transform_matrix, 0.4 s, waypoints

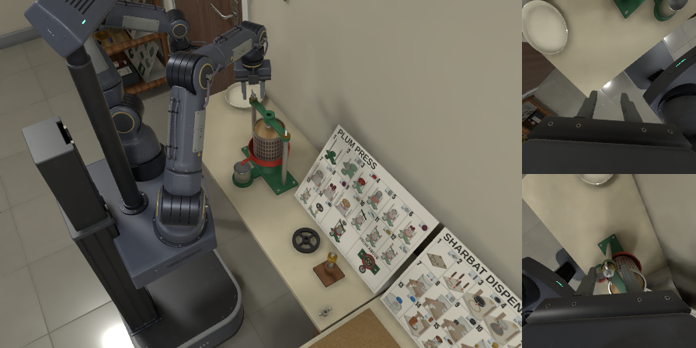R 454 83 268, 0 -1 -100, 89 -46 0, 46. L 305 276 252, 0 0 -100, -71 -70 0, 43. Base. Camera -111 -887 1236, 33 54 -78, 85 -53 -1
right matrix: 0.457 0.889 0.000 0.454 0.889 -0.457 -0.005 0.083 -0.005 0.003 -1.000 0.268; gripper: 0.046
left matrix: 0.701 -0.714 0.003 0.305 -0.714 -0.701 -0.001 0.276 0.003 -0.001 -1.000 0.252; gripper: 0.043
base: 0.000 0.000 0.000

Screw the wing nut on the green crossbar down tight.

right matrix: 0.457 0.889 -0.001 0.454 0.889 -0.457 -0.006 0.082 -0.006 0.002 -1.000 0.268; gripper: 0.006
left matrix: 0.700 -0.714 0.004 0.305 -0.714 -0.700 -0.001 0.275 0.003 -0.002 -1.000 0.252
